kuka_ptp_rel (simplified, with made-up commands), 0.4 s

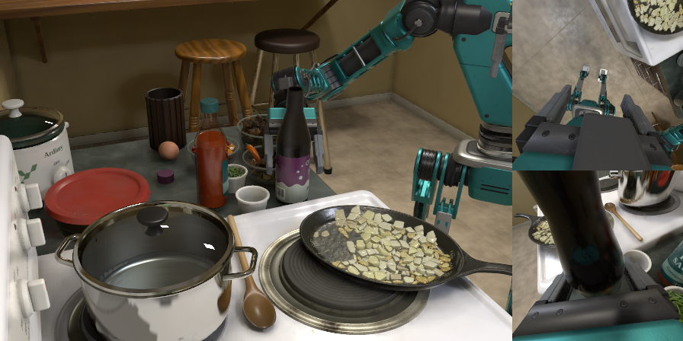R joints -15 45 24 116 -105 54 -27, 457 -371 63, 78 37 -50, 43 -90 0, 84. L joints 112 14 -79 99 -66 102 -90, 347 -6 262, 0 0 -100, 0 -100 0, 94. Torso joints 229. Camera 1327 -65 544, -81 -36 -47, -41 91 0

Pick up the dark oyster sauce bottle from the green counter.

R: PTP_REL {A1 -0.04, A2 -0.05, A3 0.00, A4 -0.04, A5 0.03, A6 -0.04, A7 -0.12}
R: GRIP(44.2)
